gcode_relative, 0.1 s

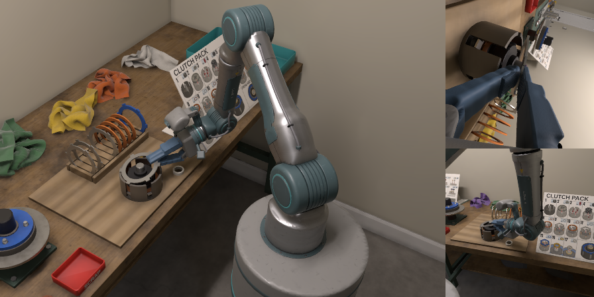R 501 98 109, 22 93 -29, 7 28 96, 2. Base. Camera -407 745 1108, 52 -55 -65, -69 -72 5

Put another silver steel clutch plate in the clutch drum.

G91 G1 X-0.3 Y0.4 Z-0.8 A0.0 B0.0 C0.0 S12.3
